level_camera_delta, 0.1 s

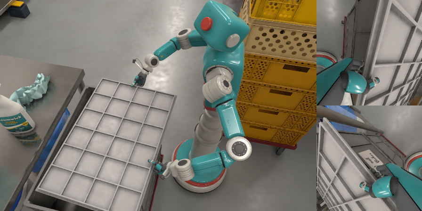R -130 936 798, -53 -1 -85, -18 98 10, 12, tips 11 24 82, 14 47 82, 2 45 82, -8 43 80, -18 43 72. L -34 936 400, -82 0 57, 12 -98 17, 12, tips 11 -22 82, 14 -45 82, 3 -43 83, -8 -41 81, -18 -39 72. Camera 1772, 0 81 59, 100 0 0

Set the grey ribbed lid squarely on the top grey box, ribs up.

R474503503500504500488t504530480i500484494m500493498r500496499l500501500 L494500508500497501488t503471483i499519492m500513494r501506498l502501500
